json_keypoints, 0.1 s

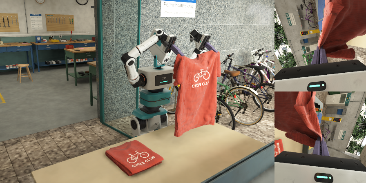R 505 -183 1490, 88 1 -47, 47 0 88, 3. L 505 190 1488, 88 0 -47, -47 0 -88, 3. Base. Camera 1660 -1396 1741, -77 56 -30, 58 81 2
{"right": {"points": [399.2, -184.4, 1546.0, 500.0, -183.3, 1480.0, 510.6, -183.2, 1500.0]}, "left": {"points": [398.6, 190.2, 1544.5, 499.3, 190.4, 1478.3, 509.9, 190.5, 1498.2]}, "base": [0.0, 0.0, 0.000]}

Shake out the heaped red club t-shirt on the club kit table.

{"right": {"points": [399.0, -184.4, 1546.1, 500.4, -183.3, 1481.1, 510.0, -183.3, 1499.2]}, "left": {"points": [398.4, 190.2, 1544.6, 499.7, 190.4, 1479.6, 509.1, 190.5, 1497.3]}, "base": [0.0, 0.1, 0.000]}
